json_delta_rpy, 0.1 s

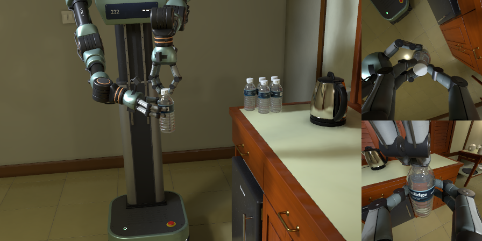R 667 85 190, 35 90 -26, 93 -36 0, 44, tips 0 -32 145, 12 29 145, -12 30 145. L 669 92 261, 0 -1 -100, 58 82 0, 19, tips 0 18 145, 12 -17 146, -12 -19 146. Camera 2090 -8 642, -94 10 -33, 12 99 -4

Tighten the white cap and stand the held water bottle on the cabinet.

{"right": {"grip": 0.23}, "left": {"grip": 0.03}}
